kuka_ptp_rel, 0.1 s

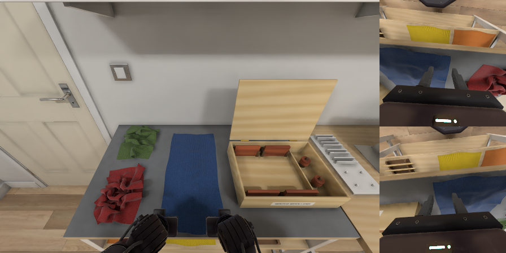R joints 17 44 -82 133 60 -87 24, 324 -105 845, 41 0 -91, 0 100 0, 46. L joints 3 43 -63 134 19 -86 51, 325 91 846, 41 0 -91, 1 100 0, 46. Torso joints 745. Base. Head 0 42. Camera 137 0 1463, 74 0 -67, 0 -100 0

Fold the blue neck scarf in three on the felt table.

R: PTP_REL {A1 -2.47, A2 -0.89, A3 1.40, A4 -1.41, A5 0.63, A6 1.83, A7 -1.68}
R: GRIP(33.9)
L: PTP_REL {A1 1.30, A2 -0.11, A3 -2.07, A4 -1.49, A5 -0.32, A6 0.92, A7 1.75}
L: GRIP(34.2)
